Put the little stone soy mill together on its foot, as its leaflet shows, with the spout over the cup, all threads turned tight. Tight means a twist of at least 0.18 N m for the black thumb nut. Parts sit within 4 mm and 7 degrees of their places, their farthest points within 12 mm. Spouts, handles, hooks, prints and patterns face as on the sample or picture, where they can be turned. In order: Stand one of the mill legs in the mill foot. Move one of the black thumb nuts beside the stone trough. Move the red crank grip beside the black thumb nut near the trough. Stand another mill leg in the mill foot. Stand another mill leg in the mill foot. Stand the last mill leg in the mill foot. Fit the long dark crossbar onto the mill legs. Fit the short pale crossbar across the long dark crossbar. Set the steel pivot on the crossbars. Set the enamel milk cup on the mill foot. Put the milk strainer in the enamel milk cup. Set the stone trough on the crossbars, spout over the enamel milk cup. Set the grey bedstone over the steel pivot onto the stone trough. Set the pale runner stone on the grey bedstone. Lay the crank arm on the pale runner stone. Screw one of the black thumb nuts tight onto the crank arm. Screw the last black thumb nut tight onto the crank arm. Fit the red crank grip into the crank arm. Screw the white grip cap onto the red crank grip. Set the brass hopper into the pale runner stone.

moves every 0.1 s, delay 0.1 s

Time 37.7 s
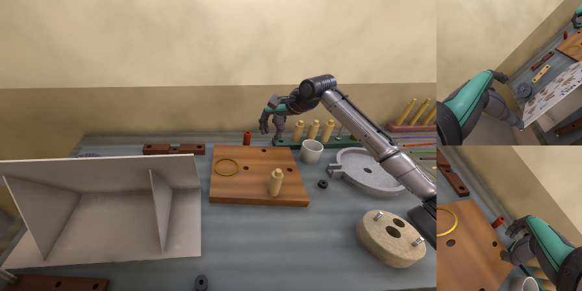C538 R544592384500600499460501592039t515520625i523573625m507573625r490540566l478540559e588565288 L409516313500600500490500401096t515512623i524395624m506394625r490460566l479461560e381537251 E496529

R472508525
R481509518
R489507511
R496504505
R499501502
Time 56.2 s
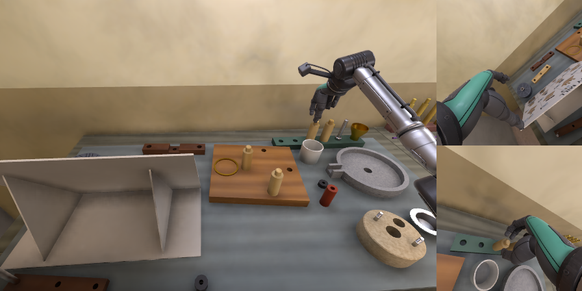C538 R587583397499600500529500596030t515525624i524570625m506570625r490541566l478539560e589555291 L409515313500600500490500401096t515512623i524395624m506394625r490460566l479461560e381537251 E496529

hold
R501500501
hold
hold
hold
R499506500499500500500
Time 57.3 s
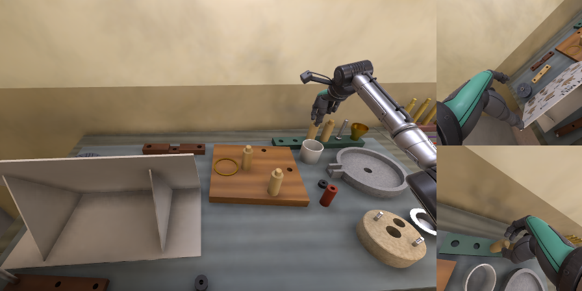C538 R590589399500600499529501596023t515528624i524566625m506566625r490541566l478539560e587555292 L409515313500600499490499401096t515512623i524395624m506394625r490460566l479461560e381537251 E496529

Rt500503500i500496500m500495500
Rt500503500i500496500m500495500
Rt500501500i500496500m501500500
Rt500498500i500496500
Ri500495500m500500499
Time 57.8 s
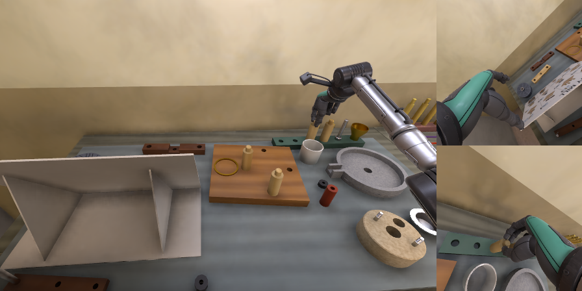C538 R590590399500600499529501596016t515531624i524561625m506561626r490541566l478539560e587555292 L409515313500600500490500401096t515512623i524395624m506394625r490460566l479461560e381537251 E496529

Ri500495500
Ri500495500
Ri500494500
Rt500507499i499497499m500498499l501500499
Rt501514497i498495497m500495498r500500497l501500497
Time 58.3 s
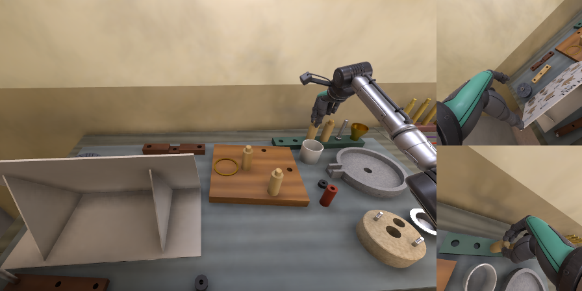C538 R590589399500600499529501596016t515528624i524555626m506561625r490541566l478539560e587555292 L409515313500600500490500401096t515512623i524395624m506394625r490460566l479461560e381537251 E496529

R500500500t501519494i498493496m500492497
R500494500t502516495i498490496r500500497
R500485499i497486495m500495499r500500497l501501497
R498472496i496485494e506489500
R495463492500501500500r500500497
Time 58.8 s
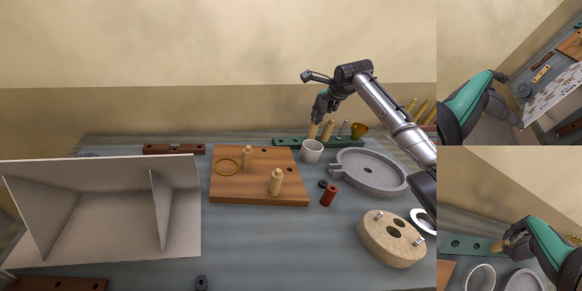C538 R590587399500600499529501596009t515533623i525558626m506556623r490540562l479539556e587554292 L409515313500600499490499401096t515512623i524395624m506394625r490460566l479461560e381537251 E496529

R488461482499502501500r500501497l500500498
R480466473499503501500
R474477464499505500500t503514496i498488496r500501497l500500498
R470489460499505500500
R469500458499505501500
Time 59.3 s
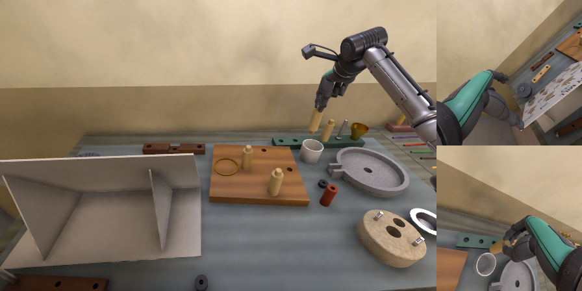C538 R582570388500600499534501594008t515533624i523556626m506555624r490541558l479540553e594553289 L409515313500600499490499401096t515512623i524395624m506394625r490460566l479461560e381537251 E496529

R469508458498505501500m499497498r500501498l500501499
R470517461498505501500
R473523464498505501500e508516487
R477524469499504501500
R482521475499503501500
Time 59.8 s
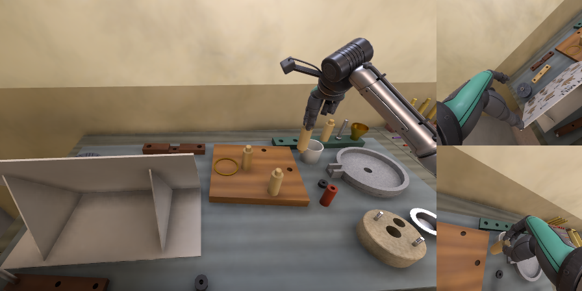C538 R567575368499600498542502591008t515533624i523556626m506555623r490542556l478541551e600563282 L409515313500600499490499401096t515512623i524395624m506394625r490460566l479461560e381537251 E496529

R487515483499502501500
R492510489
R496504495
R498501498499500500500
hold
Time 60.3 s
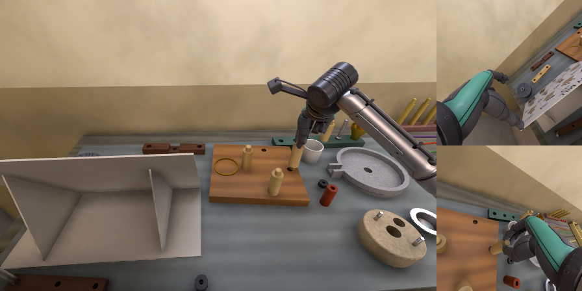C538 R561582359498600498545503589008t515533624i523556626m505554623r490542556l478541551e601567278 L409515313500600500490499401096t515512623i524395624m506394625r490460566l479461560e381537251 E496529

R500500500
hold
hold
hold
R500501499504500500500
R499502498507500501500
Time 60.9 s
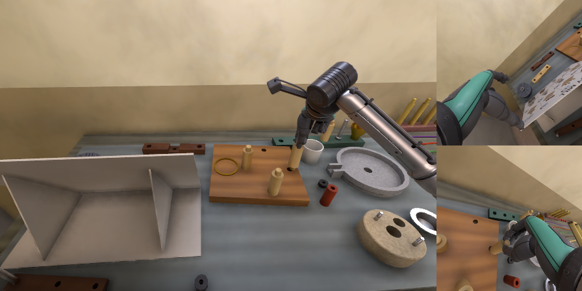C538 R561582359498600498545503589008t515533624i523556626m505554623r490542556l478541551e601567278 L409515313500600500490499401096t515512623i524395624m506394625r490460566l479461560e381537251 E496529

R499502498507500501500
R499502498505500501500
hold
hold
hold
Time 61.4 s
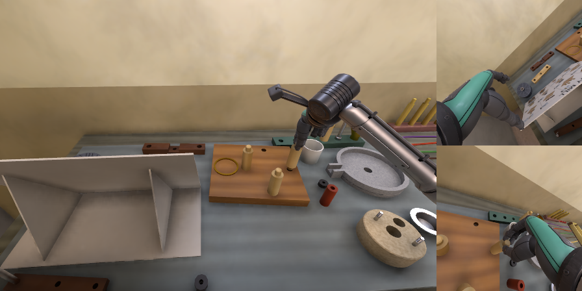C538 R560584359497600506545496589008t515533624i523556626m505554623r490542556l478541551e604569275 L409515313500600500490499401096t515512623i524395624m506394625r490460566l479461560e381537251 E496529

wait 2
R500500500
R500501500500500499500
R500503500
R500504500
R500505500
R500506499
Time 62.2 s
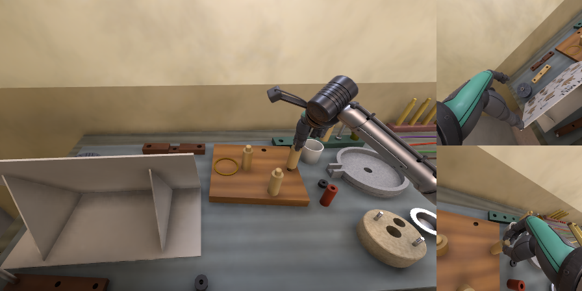C538 R560585359498600506545495589008t515533624i523556626m505554623r490542556l478541551e603569275 L409515313500600500490499401096t515512623i524395624m506394625r490460566l479461560e381537251 E496529

R500510499
R500514500
R501517500
R501519499
R501519499
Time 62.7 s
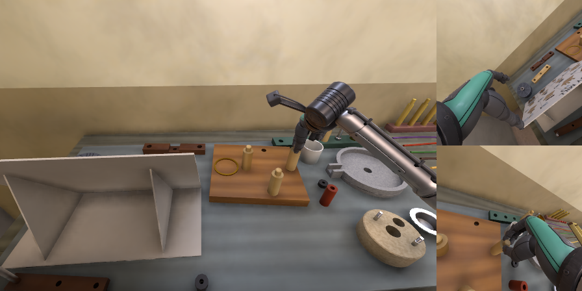C538 R560587360498600508545494589007t514533624i523556626m505555623r490542556l478541551e604570274 L409515313500600500490500401096t515512623i524395624m506394625r490460566l479461560e381537252 E496529

R500518500
R500516500
R500515500t502515495i498491496r500501500l500501500
R501510500
R501506500
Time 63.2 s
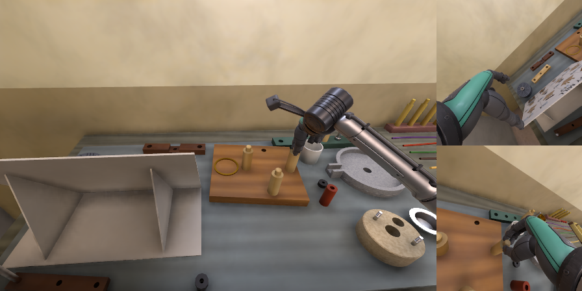C538 R560589360498600508545494589008t514533624i523556626m505555623r490542556l478541551e604571274 L409515313500600500490500401096t515512623i524395624m506394625r490460566l479461560e381537252 E496529

R501502500
R501499500
hold
R500499500t502512496i499491497m500499499
Rt502510497i499493497m501500500
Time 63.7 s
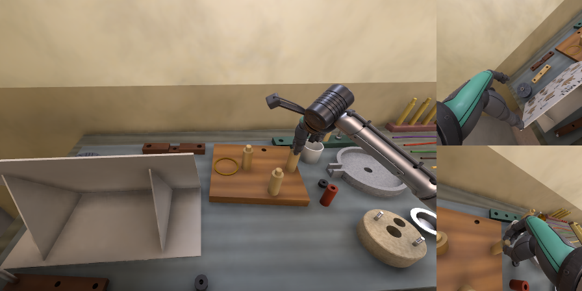C538 R560588359498600506545495589008t514533624i523556626m505555623r490543556l478542551e604570273 L409515313500600499490499401096t515512623i524395624m506394625r490460566l479461560e381537251 E496529

hold
Rm500499500
Rm500498499
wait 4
R500498499
hold
Ri498491497
Rt502512497i498490497m500497499
Rt502513496m500496499
Rt503514495i497489496m499496498
R499499500
R499499499501500499500t502511497i498492497m500497498
Rt501504499i500497499m501499500
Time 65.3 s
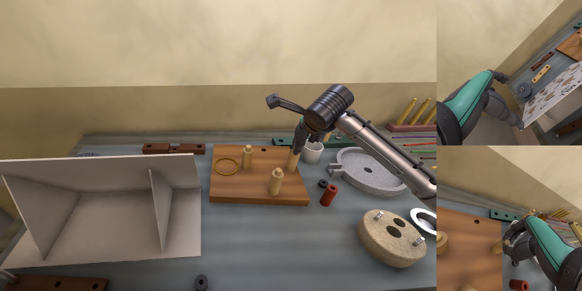C538 R560588359498600506545495589007t515534624i524557626m506555623r490543556l478542551e603570274 L409515313500600500490499401096t515512623i524395624m506394625r490460566l479461560e381537251 E496529

R500498499t500499500i501500500m501501500
Rt500499500i500501500m500502500
R500497500t500498500i500502500m500502500
R500492500t500498500i500503500m500503500
R501485501t500494500i500507500m500506501r500499501l500499501e500492505
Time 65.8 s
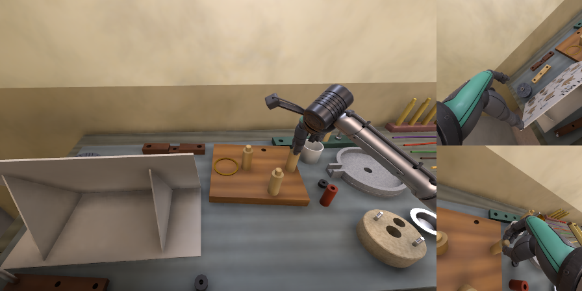C538 R560588359499600507545494589012t514532624i525559626m506557623r490543556l478542551e603570274 L409515313500600500490500401096t515512623i524395624m506394625r490460566l479461560e381537251 E496529

R505477504t500492500i499511499m500510501r500500503l500500503
R512474510499500500500t501494500i499509499m500509501r500499504l501498505
R522481520498499500500t501498500m500506501r500499503l500499503
R532492530498498500500i500501500r500497504l501498505
R538501536498498500500r500498504
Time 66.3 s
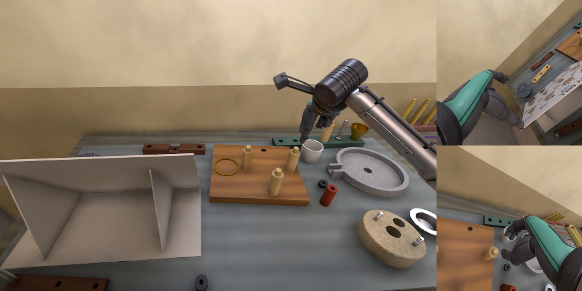C538 R565578364499600506545495589030t515524624i524569625m506568625r490542560l478540555e603565277 L409515313500600500490500401096t515512623i524395624m506394625r490460566l479461560e381537251 E496529

R541504538499498500500l501499503
R541505538499497499500r500500502l500500502
R541505538499497499500r500500502l500500501
R541506538499498499500
R540507538499498499500
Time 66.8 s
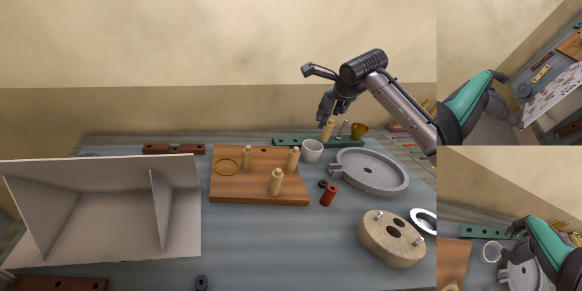C538 R586579383499600501540499592029t515525624i524569625m506569625r490540564l478539559e600560283 L409515313500600500490500401096t515512623i524395624m506394625r490460566l479461560e381537251 E496529

R536508534
R529508528500499499500r500500501
R520507519500499499500
R512505512
R506503506
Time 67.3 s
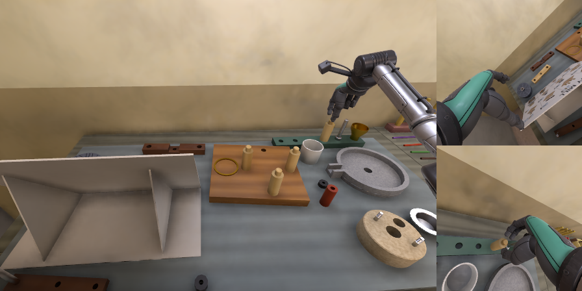C538 R602583397498600499538502593029t515525624i524569625m506569625r490540566l479539560e589549293 L409515313500600500490500401096t515512623i524395624m506394625r490460566l479461560e381537251 E496529

R502501502501500499500
hold
hold
hold
R500506499
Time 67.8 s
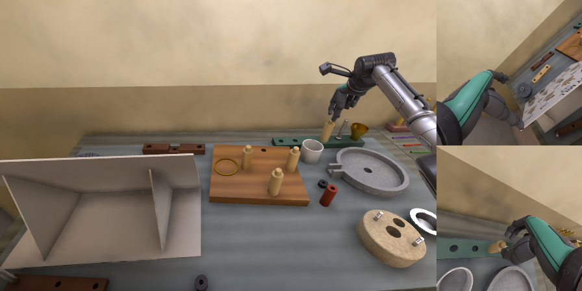C538 R604584400499600500537501593029t515525624i524569625m506569625r490540566l479539560e587548294 L409515313500600500490499401096t515512623i524395624m506394625r490460566l479461560e381537251 E496529

R500513499501499499500t500501500i500497500m500498500
R500514500t500503501i500495500m500495500
R500511500500500500500i500495500
Rt500504500i500495500m500495500
R500502499t500505500i500495500m500495500
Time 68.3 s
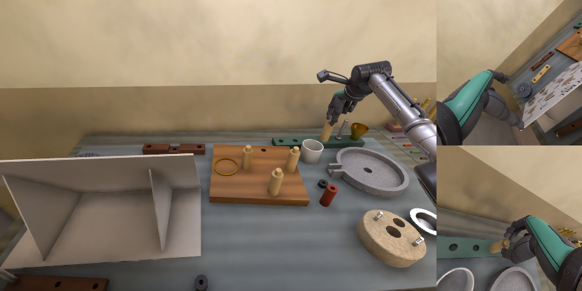C538 R604589400500600500537500593023t515527625i524565625m506565625r490540566l479539560e588551293 L409515313500600500490499401096t515512623i524395624m506394625r490460566l479461560e381537251 E496529

Rt500505500i500495500m500495500
Rt500504500i500495500m500495500
R500500500t500499500i500495500m500500499
Ri500495500m500500499
Ri500494500
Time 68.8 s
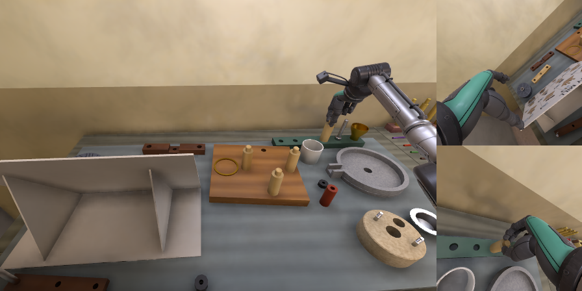C538 R604589400500600500537500593015t515530625i524558626m506561626r490540566l479539560e588551293 L409515313500600500490500401096t515512623i524395624m506394625r490460566l479461560e381537251 E496529

Rt500506499i499498499m500498500
Rt501513497i498496498m500495499r500501498l500500498
Rt501518495i498494497m499492497r500500497l501500497
Rt501514496i499494497m499494497
Rr500500497l501501497
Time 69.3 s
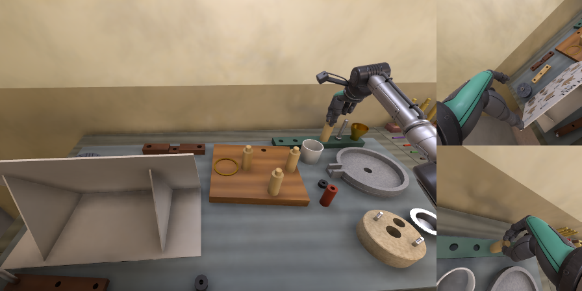C538 R604589400500600500537500593013t515532624i524557626m506562626r490540565l479539558e588551293 L409515313500600500490499401096t515512623i524395624m506394625r490460566l479461560e381537251 E496529

Rm500493497r500500497
Ri498492497l500500498
R500498500t501513496r500500497l500500498
R500493500l500500498
R499486499r500500497l500501498
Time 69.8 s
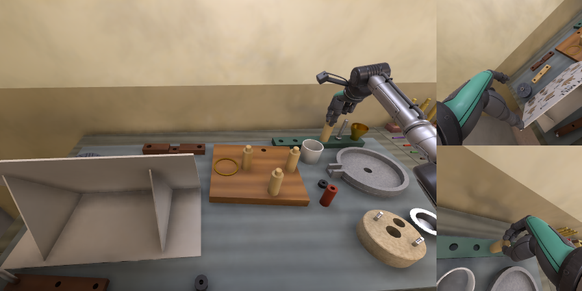C538 R604589400500600500537500593013t515532624i525557625m506561626r491540561l479539554e588551293 L409515313500600500490499401096t515512623i524395624m506394625r490460566l479461560e381537251 E496529

R496475498r499501497l500501498
R490467497500499500500
R477467493500498500500t501513496m500493497l500501499
R465475489500497500500t501510497i499496499m500494498r500501499l500501499e508504496
R456483487500496500500r500502499
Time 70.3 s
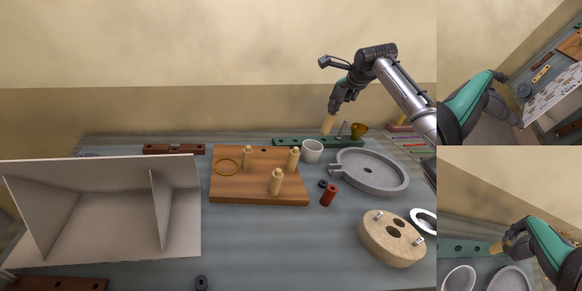C538 R599577398500600500536500593007t515535624i524555625m506560625r490541557l478541552e589549293 L409515313500600500490500401096t515512623i524395624m506394625r490460566l479461560e381537251 E496529

R453488486499496500500t501511496i499495498m500494497
R450495486499496501500t501513496i498494498m500493497
R449502486500496501500t501514495
R450510485500496500500t501515495i498493498m499492497
R452514486500496500500
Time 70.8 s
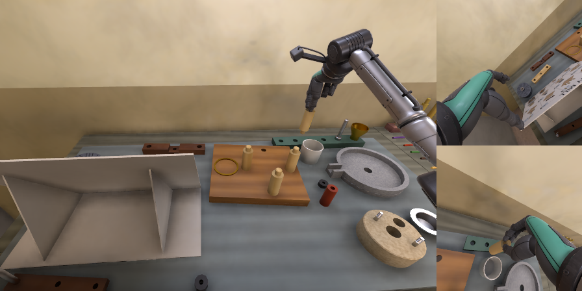C538 R575572391500600501529499596007t515535624i523555625m507559625r490543556l478542551e590554291 L409515313500600499490499401096t515512623i524395624m506394625r490460566l479461560e381537251 E496529

R453516486499496501500e493512500
R454515487499496501500e492510500
R461513488500496500500t501513496i499494498
R468511491500497500500t501511496i499495498m500493497
R478507493t500509497i499496498m500494497
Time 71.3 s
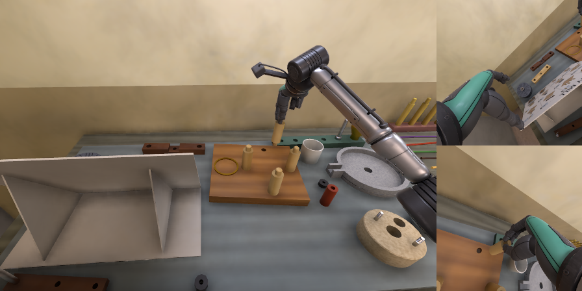C538 R551580384501600501522499597007t515535624i523554625m506559625r490543556l478542551e586561291 L409515313500600499490499401096t515512623i524395624m506394625r490460566l479461560e381537251 E496529

R486504496
R493502498500499500500t500510497m500494498
hold
hold
hold
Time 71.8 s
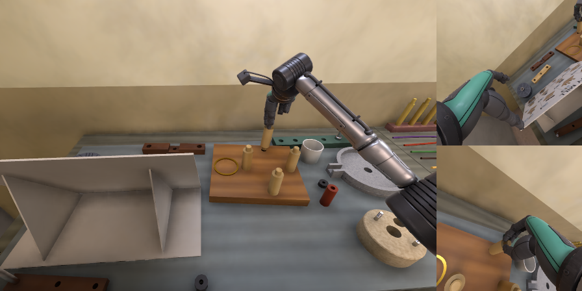C538 R544582383501600501520499598007t515535624i523554625m506559625r490543556l478542551e583563291 L409515313500600500490499401096t515512623i524395624m506394625r490460566l479461560e381537251 E496529

hold
hold
hold
R499500499503500498500
R497501497506500495500
R496501497506500495500
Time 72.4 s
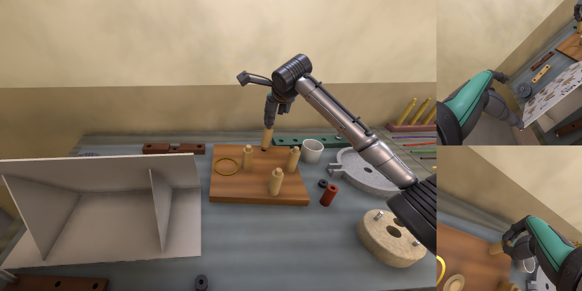C538 R544582383502600502520498598007t515535624i523554625m506559625r490543556l478542551e584563291 L409515313500600500490499401096t515512623i524395624m506394625r490460566l479461560e381537251 E496529

R497501498505500497500
hold
R500501499501500499500
hold
hold
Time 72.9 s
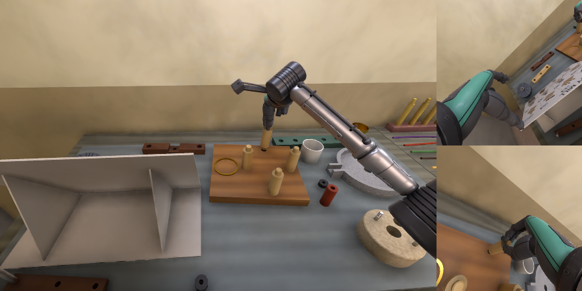C538 R543583382507599509520489597007t515535624i523554625m506559625r490543556l478542551e585565290 L409515313500600500490499401096t515512623i524395624m506394625r490460566l479461560e381537251 E496529

R500499500
hold
Rt500510497i500497499m500493497
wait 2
R500500500
R499501500500500499500
R499503500
R500504500t500511496i499496499m500492496
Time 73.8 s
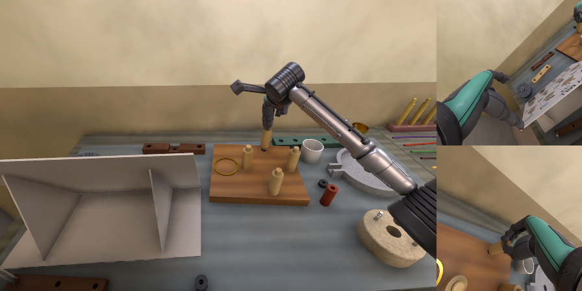C538 R543583382508599509520489597007t515535624i524554625m506559625r490543556l478542551e584565290 L409515313500600500490499401096t515512623i524395624m506394625r490460566l479461560e381537251 E496529

R500506499t500512496
R500506499
R500509499t500513496
R501513500t500514495i499495498m500491496
R501518501t500515495m500490496
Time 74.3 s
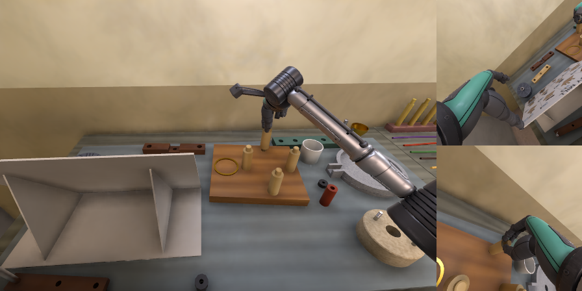C538 R543585382508599510520489597006t515536623i524554625m506559625r490543556l478542551e584566290 L409515313500600500490500401096t515512623i524395624m506394625r490460566l479461560e381537252 E496529

R502521501
R502522501t502515495i498493497m500491496
R502520502
R502517502
R502514501
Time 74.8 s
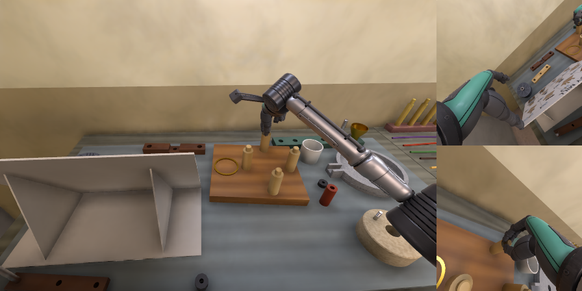C538 R542588383508599510520489597006t514536623i524553625m507560625r490543556l478542551e585567289 L409515313500600500490500401096t515512623i524395624m506394625r490460566l479461560e381537252 E496529

R502509501
R502505502
R502501502
R501498501
hold
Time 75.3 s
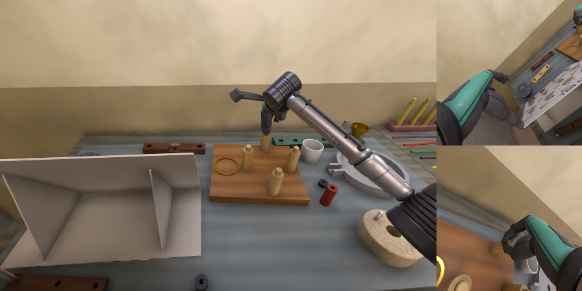C538 R543588382508599509520490597006t514536623i524553624m507560625r490543556l478542551e584567289 L409515313500600500490499401096t515512623i524395624m506394625r490460566l479461560e381537251 E496529

hold
R500498500t502510497i498497499m499493498
hold
Rt502511496i498495498m499492497
Rt502513496i499494498
Rt502515495i499493497m500491496
hold
Rm500490496
R500499499t501515495i498495498
Rt501511497i499496499m500492497
Rt500504499i500499500m500497499
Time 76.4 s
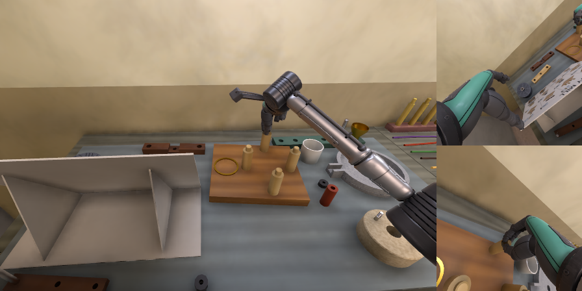C538 R543588382508599509520489597005t514537623i524552624m506560626r490543556l478542551e584567289 L409515313500600500490499401096t515512623i524395624m506394625r490460566l479461560e381537251 E496529

R500499499t500499500i500501500m500500499
R500499499t500498500m500501500
R500497499t500498500i500502500m500502500
R500492499t500498500i500502500m500502500
R499485500t500494500i500508500m500505499r500499501l500499501
R494477499501499500500t501491500i500515500m500507499r500497503
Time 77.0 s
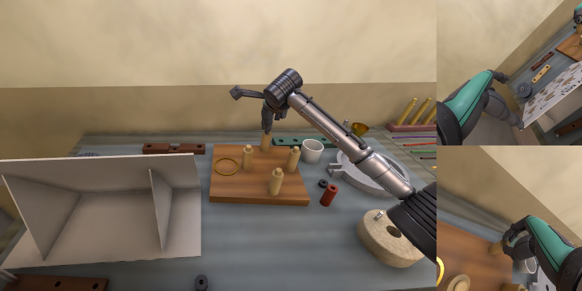C538 R543586382508599509520489597011t514534624i524555625m506563626r490543556l478542551e584566289 L409515313500600499490499401096t515512623i524395624m506394625r490460566l479461560e381537251 E496529

R487473499500498500500t501499500i500507500m500499499r500498506l501498505e494487508
R473480498500495500500t501496501i500507501m500502500r500499504l501499504e487489509
R460493497500493500500t500492501i499508501m500506500r500500503l501498504e480495509
R451503497500492500500t500486500i499514500m500513500r500500502l500500504e475500508
R448507497500491500500t500488500r500500502l500500504e473501508
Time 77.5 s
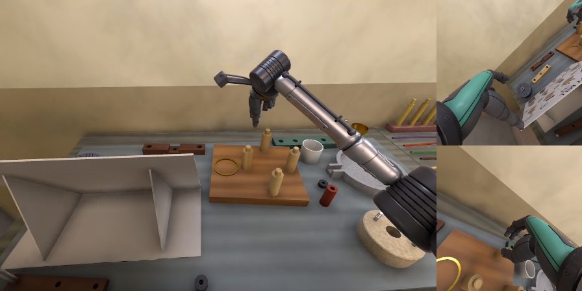C538 R529577381507599510512489599032t515524625i524570626m506571625r490540562l479539556e579562293 L409515313500600500490500401096t515512623i524395624m506394625r490460566l479461560e381537251 E496529

R453507497500492500500r500500502e475500506
R461506497500493500500r500500502
R473504498500495501500r500500502
R483503498500497501500r500500502
hold
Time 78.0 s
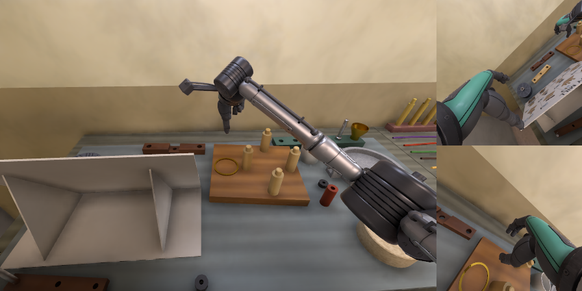C538 R509580380506599511500489599050t515514625i523579625m506579625r490540565l478539560e567562296 L409515313500600500490500401096t515512623i524395624m506394625r490460566l479461560e381537251 E496529

R498500500
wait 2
R500500499 L500500500
R500507500e495513499 L500506501e500506501
R501516501499500500500e490530499 L500515502e499515503
R500526501e488542500 L500524503499500500500e497522502
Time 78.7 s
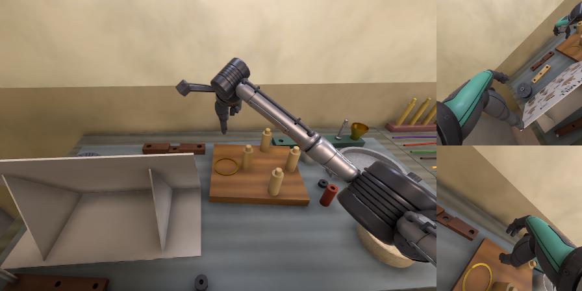C538 R508581380506599511500489599051t515514625i523579625m506579625r490540566l479539560e565563295 L409516313500600500490500401096t515512623i524395624m506394625r490460566l479461560e381537251 E496529

R500529501e489545500 L499528503e495524500
R500527501e489543500 L500527501e495523498
R501521499e490539501 L501521498e496521499
R501516499e490536502 L500516497e496519501
R501509499e488533504 L500511496501500500500e499517507
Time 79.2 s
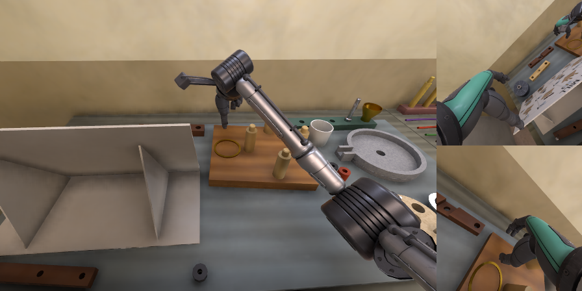C541 R508582374505599510500490600051t515514625i523579625m506579625r490540566l479539560e560573289 L409516308500600499490499401096t515512623i524395624m506394625r490460566l479461560e379537245 E496529

R501501499501500500500e488522503 L500504497e500511507
Re493508501 L501498498
hold
hold
hold
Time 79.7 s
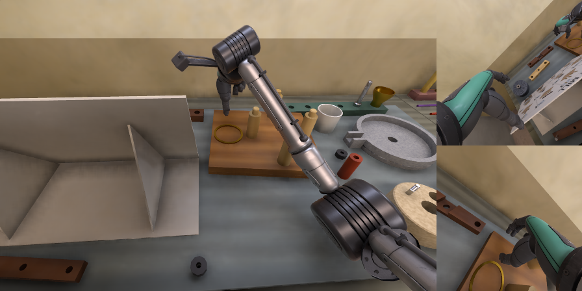C544 R509575370505599511500489599051t515514625i523579625m506579625r490540566l479539560e556573286 L410510303500600500490500401096t515512623i524395624m506394625r490460566l479461560e379532243 E496529

R492503502499500500500e499495503
R483504504e497488508
R470505507498500501500e491480511
R460508510496500502500e477477511
R452509511495500502500e467473509
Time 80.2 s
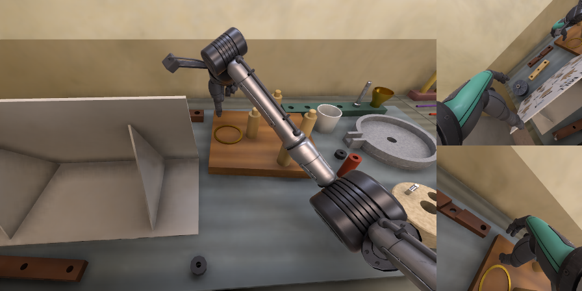C544 R502577371505599509500491600051t515514625i523579625m506579625r490540566l479539560e554568288 L409510303500600500490500401096t515512623i524395624m506394625r490460566l479461560e379532243 E496529

R448512511495500503500e465467508
R452511511497500503500e467464506
R461510509498500502500e468467503
R473507506498500502500e473475499
R483504504e481483498
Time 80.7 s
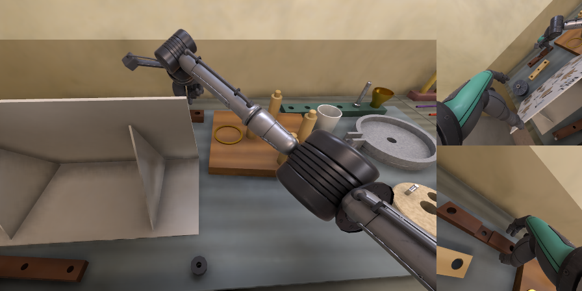C544 R479583377502600501500499600051t515514625i523579625m506579625r490540566l479539560e537551292 L409510303500600500490500401096t515512623i524395624m506394625r490460566l479461560e379532243 E496529

R492502502e491492499
Re498498501
R500500500500500500500
hold
hold
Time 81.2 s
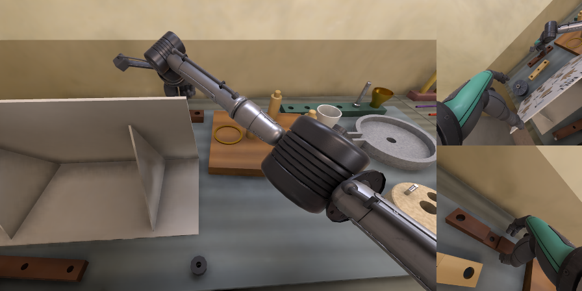C544 R474584378501600500501500600051t515514625i523579625m506579625r490540566l479539560e532547291 L409510303500600500490500401096t515512623i524395624m506394625r490460566l479461560e379532243 E496529

R500507499500500501500
R501514499t500503500i500498501m500497500e505506502
R501515500t500505500i500496501m500495500e505503502 L500500500
R501510501t500505500i500495500e503500501
R500505500t500505500i500494500m500495500
